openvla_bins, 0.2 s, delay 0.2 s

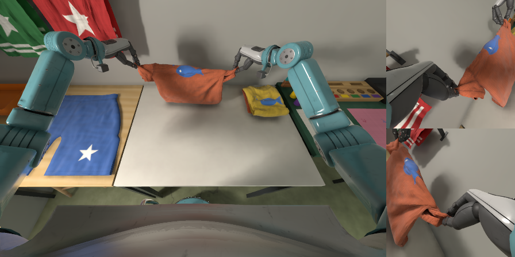R 189 -265 566, -22 18 96, -47 -88 6, 0, tips 16 37 125, 22 51 126, 7 51 126. L -239 -272 539, 22 19 96, -48 88 -6, 0, tips 15 -37 125, 21 -51 126, 4 -48 125. Base. Head 0 57. Camera 1345, 0 -54 -84

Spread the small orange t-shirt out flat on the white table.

128 133 130 128 128 128 0 128 128 128 128 128 128 128 128 128 128 135 129 126 126 128 0 128 128 128 128 128 128 128 128 128 128 128 128 128 128
